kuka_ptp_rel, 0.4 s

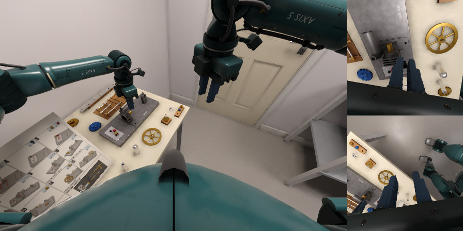R joints 101 33 -83 109 -76 99 -40, 395 -93 343, -1 0 -100, -88 -47 1, 28. L joints 84 33 -95 77 -93 85 -8, 532 198 156, -5 6 -100, -80 -60 1, 9. Torso joints 491. Base. Head 0 50. Camera 106 0 594, 64 0 -77, 0 -100 0

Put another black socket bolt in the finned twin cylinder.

R: PTP_REL {A1 0.08, A2 -0.03, A3 0.05, A4 -0.09, A5 0.09, A6 0.08, A7 -0.03}
L: PTP_REL {A1 -6.55, A2 -2.99, A3 -2.88, A4 -6.11, A5 -2.95, A6 -7.64, A7 -1.76}
L: GRIP(0.0)
SET_torso({t1 -0.9})
